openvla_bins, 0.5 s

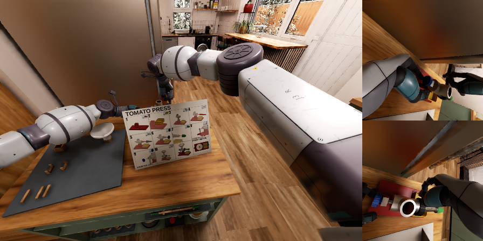R -85 -114 810, 12 97 22, 30 -25 92, 0, tips 44 96 117, 41 136 150, 8 50 80. L -218 -62 804, 99 5 14, 15 -6 -99, 21, tips 21 -29 153, 23 -86 155, 9 -54 92. Base. Head -10 41. Camera 593, 0 -76 -66

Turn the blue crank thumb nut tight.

128 128 128 128 128 128 0 128 128 128 128 128 128 128 128 128 129 114 115 128 128 128 43 128 128 128 128 128 128 128 128 128 128 128 128 128 128
